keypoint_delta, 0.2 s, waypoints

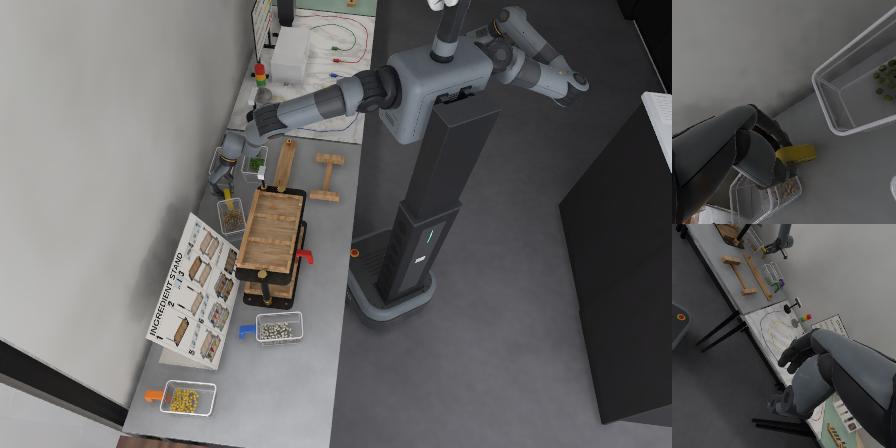R 578 1081 1522, -3 95 31, -99 0 -11, 44, tips 16 16 124, 26 77 125, 6 77 124, -13 41 66. L -361 1390 1040, 28 92 -28, 93 -19 32, 18, tips 17 -28 124, 25 -62 125, 6 -62 124, -14 -61 121. Base. Camera 1462, 4 84 55, 100 -5 0

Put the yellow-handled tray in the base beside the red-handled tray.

R501500500495500499504500500t500500500r500500500 L509470500489502496515498504t505458480i498525489m500511495r501507497 B501500500
